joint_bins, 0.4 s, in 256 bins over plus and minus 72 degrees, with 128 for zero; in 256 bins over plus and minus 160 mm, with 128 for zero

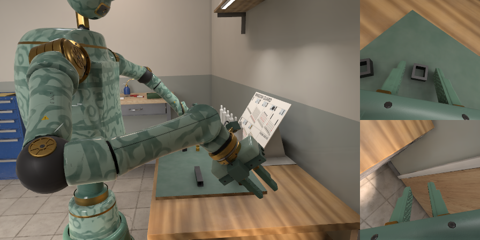R joints 19 58 -20 110 -160 71 121, 525 -388 168, 68 1 -73, 70 -32 64, 28. L joints 70 65 -114 66 19 -22 112, 515 616 31, 64 33 -70, 46 -89 0, 49. Torso joints 415. Base. Camera 319 -891 455, 4 97 -23, 100 -5 -3

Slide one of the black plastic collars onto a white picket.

128 128 128 128 128 128 128 65 128 127 128 127 128 129 128 0 128 128 128 128
